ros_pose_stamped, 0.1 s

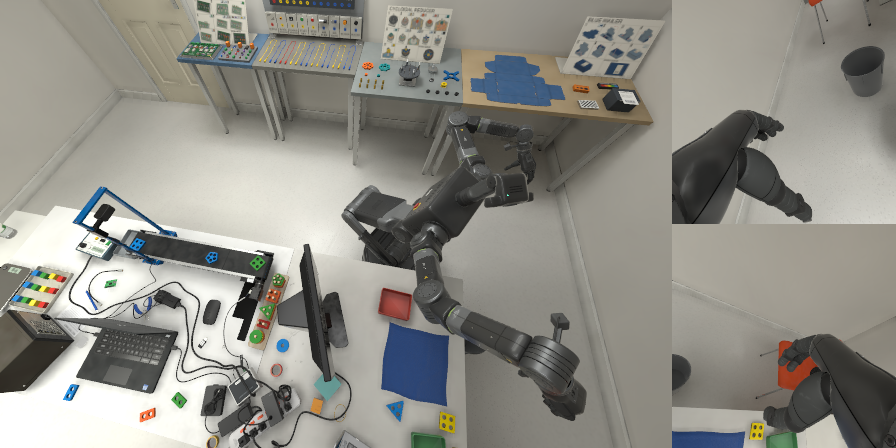R 501 -486 432, 0 0 -100, 99 14 0, 57, tips 15 11 124, 24 82 125, 6 83 125, -10 40 66, -21 39 60. L 247 472 73, 1 0 -100, -91 42 0, 96, tips 15 12 123, 21 -106 124, 4 -106 125, -13 -107 122, -28 -104 102. Base. Camera 120 -747 1163, -33 34 -88, 76 65 -3
right_pose: {position: {x: 0.5006, y: -0.4855, z: 0.4322}, orientation: {x: 0.654, y: 0.756, z: 0.000, w: 0.002}}
right_gripper: {position: 0.0569}
right_thumb: {thumb_x: 0.0155, thumb_y: 0.0107, thumb_z: 0.1245}
right_index: {index_x: 0.0241, index_y: 0.0824, index_z: 0.1254}
right_middle: {middle_x: 0.0064, middle_y: 0.0828, middle_z: 0.1252}
right_ring: {ring_x: -0.0098, ring_y: 0.0403, ring_z: 0.0659}
right_little: {little_x: -0.0214, little_y: 0.0393, little_z: 0.0598}
left_pose: {position: {x: 0.2471, y: 0.4723, z: 0.0728}, orientation: {x: -0.537, y: 0.843, z: -0.001, w: 0.003}}
left_gripper: {position: 0.0960}
left_thumb: {thumb_x: 0.0150, thumb_y: 0.0120, thumb_z: 0.1231}
left_index: {index_x: 0.0211, index_y: -0.1057, index_z: 0.1242}
left_middle: {middle_x: 0.0040, middle_y: -0.1062, middle_z: 0.1253}
left_ring: {ring_x: -0.0125, ring_y: -0.1069, ring_z: 0.1215}
left_little: {little_x: -0.0281, little_y: -0.1044, little_z: 0.1022}
base: {forward: 0.0000, left: 0.0000, turn_left: 0.000}

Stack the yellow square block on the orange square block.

right_pose: {position: {x: 0.5017, y: -0.5050, z: 0.3945}, orientation: {x: 0.644, y: 0.765, z: -0.001, w: -0.002}}
right_gripper: {position: 0.0647}
right_thumb: {thumb_x: 0.0155, thumb_y: 0.0071, thumb_z: 0.1244}
right_index: {index_x: 0.0241, index_y: 0.0866, index_z: 0.1254}
right_middle: {middle_x: 0.0064, middle_y: 0.0871, middle_z: 0.1252}
right_ring: {ring_x: -0.0099, ring_y: 0.0404, ring_z: 0.0652}
right_little: {little_x: -0.0212, little_y: 0.0393, little_z: 0.0598}
left_pose: {position: {x: 0.2471, y: 0.4720, z: 0.0729}, orientation: {x: -0.537, y: 0.843, z: 0.000, w: 0.003}}
base: {forward: 0.0000, left: 0.0001, turn_left: 0.000}
